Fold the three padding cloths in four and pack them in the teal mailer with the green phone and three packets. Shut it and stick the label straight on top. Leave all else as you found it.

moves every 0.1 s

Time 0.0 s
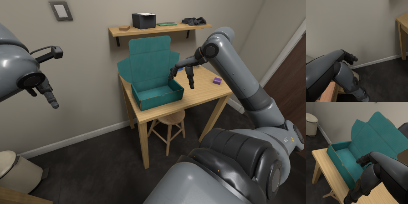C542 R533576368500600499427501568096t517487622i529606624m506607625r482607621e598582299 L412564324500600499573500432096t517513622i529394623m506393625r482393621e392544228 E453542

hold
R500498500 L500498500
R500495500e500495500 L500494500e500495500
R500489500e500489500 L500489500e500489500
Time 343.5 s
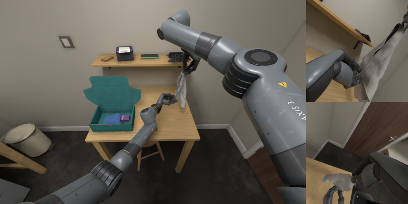C542 R544573390483598504595517476000t515540624i524551625m506552625r487548621e555534308 L534624390595520523518521404007t517466624i525442625m506443625r486442621e460613276 E500542

Lt500496500i499506500m500506500r501506500
Lt500496500i499506500m500506500r501506500
Lt500495500i499506500m500506500r501506500
Lt500495500i499506499m500506500r500506500
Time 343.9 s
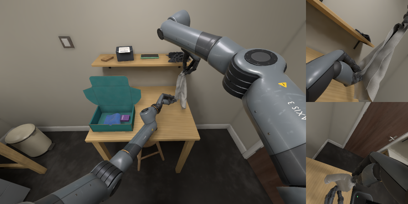C542 R544573390483598504595517476000t515540624i524551625m506552625r487548621e555534308 L534624390595521523518521404000t517463624i524447625m506450625r487450621e460613276 E500542

Lt500495500
Li500503499m500502499
Lt501486495i499509497m500505497
Lt503475490i499515494m500508495
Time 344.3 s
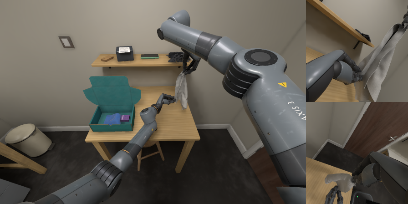C542 R544573390483598504595517476000t515540624i524551625m506552625r487548621e555534308 L534624390595521523518521404000t516462625i524449625m506451626r487453621e460613276 E500542

Lt504467485i498520491m500511494
hold
hold
Lt505470486
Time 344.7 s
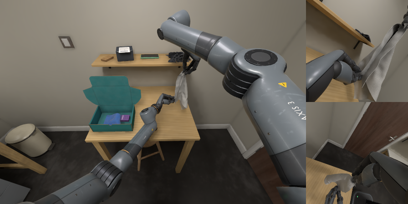C542 R544573390483598504595517476000t515540624i524551625m506552625r487548621e555534308 L534624390595520523518521404000t515460624i524450625m506451625r487453621e460613276 E500542

hold
hold
hold
hold
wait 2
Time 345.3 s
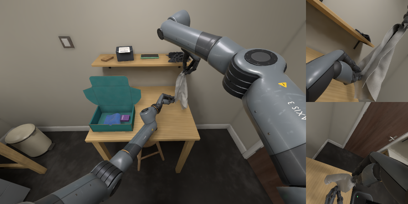C542 R544573390483598504595517476000t515540624i524551625m506552625r487548621e555534308 L534624390595520523518521404000t515460624i524450625m506451625r487453621e460613276 E500542

hold
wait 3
R501500499501498500500 L499498499500501501500
R503501498502495500500e520492497 L499497498500501503500
R504501498502493500500 L498497498501501504500e484501503
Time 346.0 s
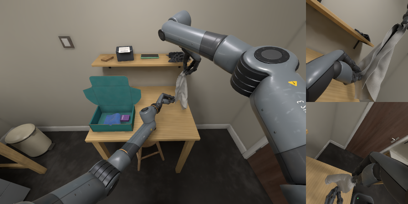C542 R545574390483598505597518481000t515540624i524551625m506552625r487548621e560533308 L534623390595523522517521404000t515460624i524450625m506451625r487453621e458614276 E500542

R505500497502492499500e521490495 L498497497501501504500
R505500496502491499500e523491494 L498497497500501504500
R505501496502491500500 L498496497500501504500
R505501497503491500500 L497496497501501505500
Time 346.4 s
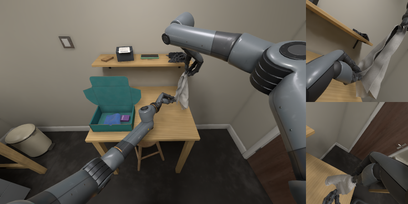C542 R547574389483598506598517494000t515540624i524551625m506552625r487548621e569530306 L533623388594529520514523404000t515459624i524450625m506451625r487453621e451613278 E500542

R506501497503490500500 L497496497501501505500
R506501496503489500500 L497496497501501505500
R506501496503489500500 L497496497500501505500
R507501496503489500500 L497495497500502506500
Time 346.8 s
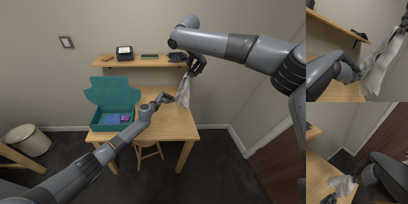C542 R550575387482598508598517511000t515541624i524551625m506552625r487548621e579529302 L532621387591536519511525404000t515459624i524450625m506451625r487453621e442611281 E500542

R508502496503488499500 L496495496501502506500
R508503496503488499500 L496494496501502506500
R508503495503488500500 L496494496500502506500
R508502495503487500500 L496494496500502507500e476475517
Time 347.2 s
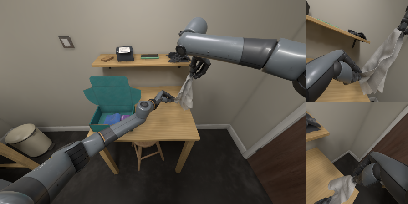C542 R553576385481598509594515530000t514541624i524550625m506552625r487548621e588529298 L530619385588544517506526404000t515459624i524450625m506451625r487453621e431603288 E500542

R509503495503487500500 L496494496501502507500e479475515
R509503495504486499500 L496495495501501507500e482473515
R509504496504486499500 L495493496501501507500e483471514
R509504496504486500500 L496492496500502507500e486470513
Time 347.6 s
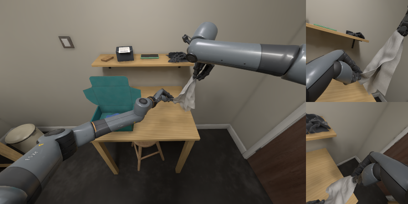C542 R557578383480598510586512550000t514541623i524550625m506552625r487548621e597529292 L528617383583553516501527404000t515458623i524450625m506452625r487453621e422591294 E500542

R510505495504486500500 L496492496500502507500e488470512
R510505495504486500500 L496492495501502508500e489469511
R509505495504486500500 L496492495501502508500e491470510
R509505495504486499500 L497491495501502507500e494471509
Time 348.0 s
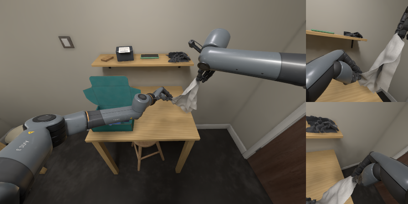C542 R561580381478597512573508568000t514541623i524550625m506553625r487548621e606530285 L526614381577562514495528404000t515458623i524450625m506451625r487453621e417578299 E500542

R509506495504485499500 L497491495500502507500e495469508
R509507495503485500500 L497490495500502508500e496469507
R509507495503486500500 L497490495500502508500e498467507
R508507495504486499500 L498490495501502508500e501466507
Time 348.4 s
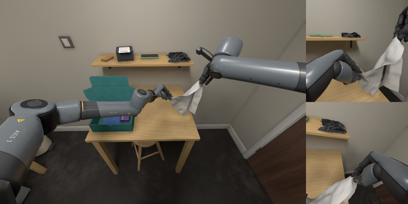C542 R565583379477596512556504583000t513541623i524550625m506553625r487548621e612532277 L524611379570570513489528404000t515458623i524450625m506451625r487453621e415565302 E500542

R508507495504485499500 L498490496501501507500e502467505
R507507495504485500500 L498491495500501507500
R507508495504486500500 L498491495500502507500
R507508495504486500500 L499490495501502507500
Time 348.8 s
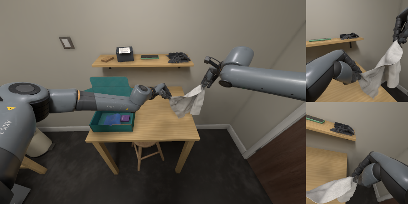C542 R568587377475596512537498593000t513541623i524549625m506553625r487548621e617534270 L523608377563577512484527405000t515458623i524449625m506451625r487453621e416553303 E500542

R506507495504486500500 L500490496501502508500
R505506495503487499500 L500491496500502508500
R505506496503487499500 L500491496500501507500
R505507496504487500500 L501492495501501506500
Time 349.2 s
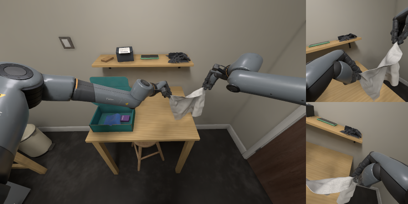C542 R570590375473596512517493598000t513541623i524549624m506554626r487548621e620534265 L523605375554583511480526406000t514458623i524450625m506451626r487453621e419540304 E500542

R505506496504487500500 L501492495501502506500
R504505496503488499500 L501492495500502507500
R504506496503488499500 L501492496500501507500
R504506496503488500500 L501493496501501506500
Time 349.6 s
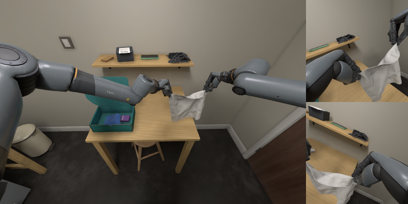C542 R572593374471595512498487599000t512541623i524549624m506554626r487548621e621535262 L523601373546588511475524406000t514458623i524450625m506451626r487453621e424530303 E500542

R503505497503489500500 L501494496501501506500
R502504497503490499500 L501494496500501506500
R502504496502490499500 L501494496500501505500
R503504496502490500500 L502494496500501505500
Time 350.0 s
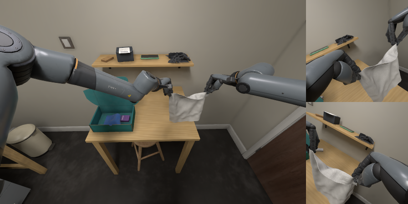C542 R573595372470595511483483597000t512541623i524548624m506555626r487548621e622535261 L523599372539591510472523407000t514458623i524450625m506451626r487453621e428522301 E500542

R503503497502490500500 L501495497500501505500
R503503497502491499500 L501495497501501505500e513484493
R502503498502492499500 L501496497501501504500e513486493
R502503498502493499500 L500496498500501504500e511487494
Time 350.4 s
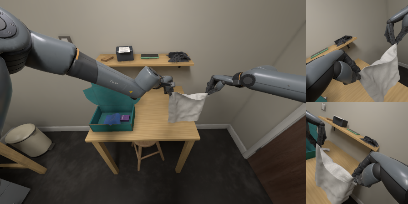C542 R574595371469595510470480593000t512542623i524548624m506555626r487548621e622535260 L523596371533594511469522407000t514457623i524450625m506451626r487453621e433514298 E500542

R501501498502493500500 L500496498500501503500e509489496
R501501498 L500498498500501502500e505494497
L500499499500500501500e502498499
Le501499500
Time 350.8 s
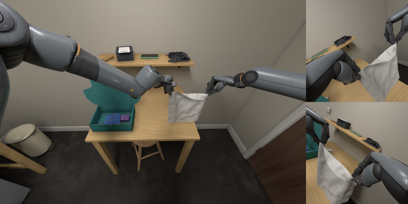C542 R575596371468594510466479592000t512542623i524548624m506555626r487548621e622536260 L523596370531595510468521408000t514457623i524450625m506451626r487453621e436511297 E500542

R500500500
hold
hold
hold
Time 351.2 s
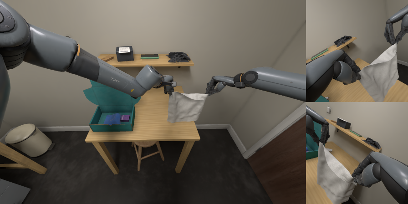C542 R575596371468594510466479592000t512542623i524548624m506555626r487548621e622536260 L523596370531595510468521408000t514457623i524450625m506451626r487453621e436511297 E500542

L499500500
hold
hold
L500500500
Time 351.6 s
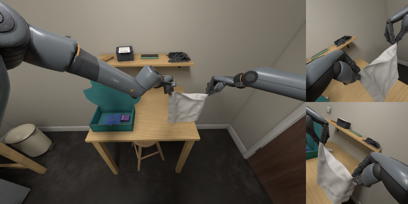C542 R575596371468594510466479592000t512542623i524548624m506555626r487548621e622536260 L523596370531595510468521408000t514457623i524450625m506451626r487453621e436511297 E500542

hold
hold
hold
R499502501500501502500 L500498500500499500500
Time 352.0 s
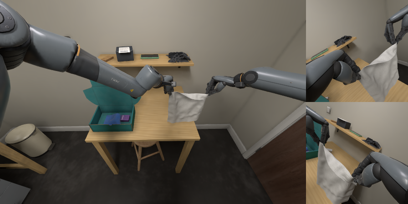C542 R575596371468594510466479592000t512542623i524548624m506555626r487548621e622536260 L523596370531595510468521408000t514457623i524450625m506451626r487453621e436511297 E500542

R498504501499502504500 L500496501500497499500
R498507501499502506500m500487494 L500494502499496499500
R498508502499503507500 L499493503499496500500
R498508503499504508500 L499492503500495500500
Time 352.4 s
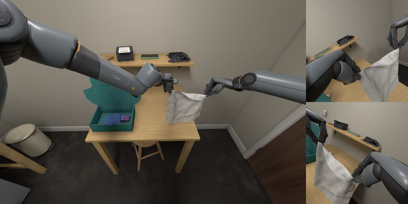C542 R573599371460591510472478593000t512542623i524548624m506555626r487548621e622537261 L522593371531594511473520406000t514457623i524450625m506451626r487453621e437509296 E500542

R497509502499503508500 L500492503500495499500
R496511502499503509500 L500491503499494499500
R495512503498504509500 L500489504499494499500e506493495
R495513503498505510500 L501489503500494499500e505494496
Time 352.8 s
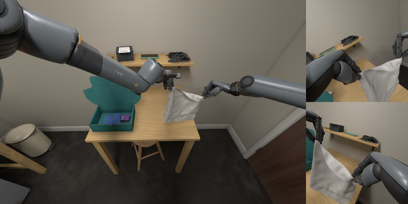C542 R572603373450586510479477595000t512541623i524548624m506555626r487548621e622540263 L522590373532594513481520404000t514457623i524450625m506451626r487453621e440506294 E500542

R494513503498505510500 L502488504500494499500e507493496
R493514503498505510500 L503488504499493500500e509493495
R491515503499505511500 L504488504499493500500
R490515502499505511500 L506488504499493499500e509495496
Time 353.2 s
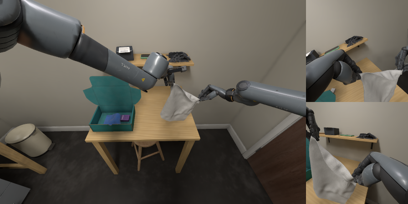C542 R567609374437576513492477597000t512541623i524548624m506555626r487548621e622545265 L524584375531594515492519402000t515457623i524449625m506451626r487453621e444503292 E500542

R490514502498505511500 L507487504499493499500e506498499
R488514503498505512500 L507488504499493499500e507499500
R487514503498505512500e500526501 L507489504499493499500e508499499
R487513503498504511500e500528500 L508490505500493499500e509500500
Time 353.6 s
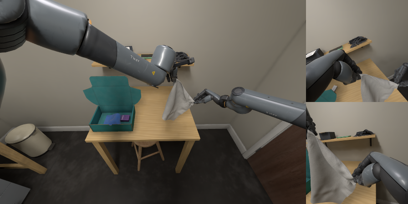C542 R562615375425565515502480598000t512541623i524547624m506554626r487548621e622554267 L527579377531594517503517402000t515457623i524449625m506451626r487453621e447502292 E500542

R487511503498505511500e499526500 L509491504500493499500e509501501
R487510503499505511500e498524500 L508492504499493499500
R486509502499504510500e497525500 L508493503499494499500
R487507503498505510500e497523499 L508494503499494499500
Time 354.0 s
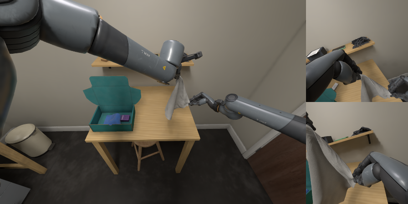C542 R556619377417553519512483598000t512541623i524547624m506554626r487548621e621565267 L531576379531593519513516402000t515458623i524449625m506451626r487453621e451502292 E500542

R487507502498505510500 L507495503499494499500
R489506502499504509500 L507496503500494499500
R490505502499504508500 L506496503500494499500
R490505502499503508500 L505498502499495499500
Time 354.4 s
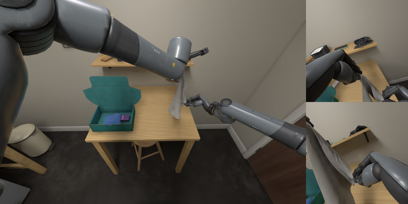C542 R551621378412542523520487597000t512541623i524547624m506554626r487548621e619573266 L533574380530593521522515403000t515458623i524449625m506451626r487453621e456503292 E500542

R491504502499503508500 L504498502499496500500
R493504502499503506500 L504498502500496500500
R495502501499503505500t508528487i499485493m500488494 L503498502500496499500
R497501500t507518492i499494497m500495496r500505501 L502499501
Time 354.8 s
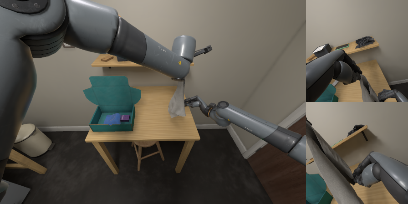C542 R548622379410534526525491596000t512541623i523547624m506554626r487548621e617578266 L535573381530593522527514405000t514457623i524450625m506451626r487453621e459504292 E500542

Rt505498499i501510501m500507498r499513501
R499500500t505483501i502520501m500513499r498521500
Rt506481501i502523501m500512499
Rt503483501i502517500m500511500
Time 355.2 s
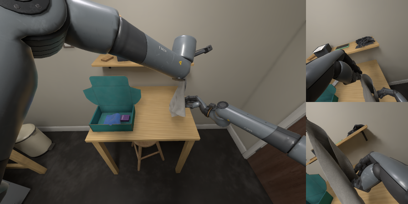C542 R548622379410534527525491596024t517526624i525567625m506566624r486568621e617579266 L535573381530593522527514405000t514457623i524450625m506451626r487453621e459504292 E500542

Rt500493500i501507500r500504500
Rt500499500m500503500
hold
Rt500501500
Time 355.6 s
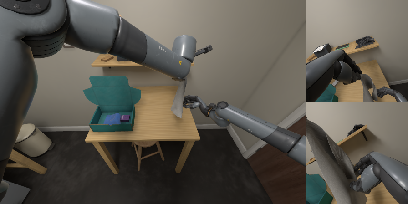C542 R548622379410534527525491596032t517523624i526571625m506571624r485570621e617579266 L535573381530593522527514405000t514457623i524450625m506451626r487453621e459504292 E500542

hold
hold
hold
hold
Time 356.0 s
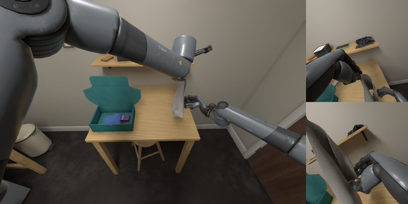C542 R548622379410534527525491596032t517523624i526571625m506571624r485570621e617579266 L535573381530593522527514405000t514457623i524450625m506451626r487453621e459504292 E500542

hold
hold
R501499500
R506497498
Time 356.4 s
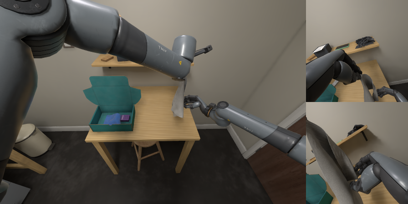C542 R548622379410534527525491596032t517523624i526571625m506571624r485570621e617579266 L535573381530593522527514405000t514457623i524450625m506451626r487453621e459504292 E500542

R512495496
R515494495
R516494495
R516495495
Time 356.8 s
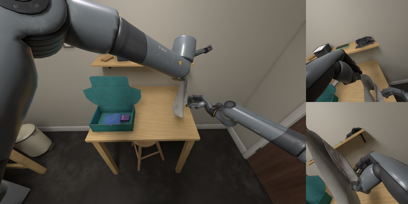C542 R555620377410534527525491596032t517523624i526571625m506571624r485570621e619578262 L535573381530593522527514405000t514457623i524450625m506451626r487453621e459504292 E500542

R515494495
R514494495
R514494496
R509496497
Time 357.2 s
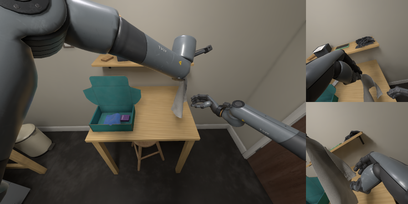C542 R561617375410534527525491596032t517523624i526571625m506571624r485570621e621577258 L535573381530593522527514405000t514457623i524450625m506451626r487453621e459504292 E500542

hold
hold
hold
hold
